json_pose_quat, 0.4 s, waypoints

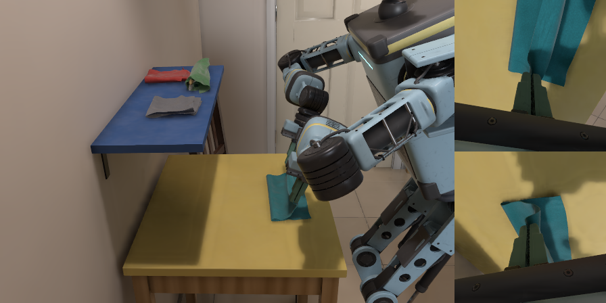R 349 -68 67, 35 24 -91, -94 5 -35, 2. L 348 143 65, 35 -4 -93, -94 -2 -35, 2. Base. Camera 435 1187 715, 8 -90 -44, -100 -6 -5
{"right": {"position": [0.349, -0.068, 0.067], "rotation": [0.213, -0.688, 0.693, -0.041], "gripper": 0.002}, "left": {"position": [0.348, 0.143, 0.065], "rotation": [0.110, -0.698, 0.693, -0.143], "gripper": 0.002}, "base": [0.000, 0.000, 0.000]}

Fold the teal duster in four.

{"right": {"position": [0.381, -0.067, 0.103], "rotation": [0.187, -0.693, 0.696, -0.015], "gripper": 0.003}, "left": {"position": [0.379, 0.144, 0.101], "rotation": [0.086, -0.702, 0.697, -0.119], "gripper": 0.003}}
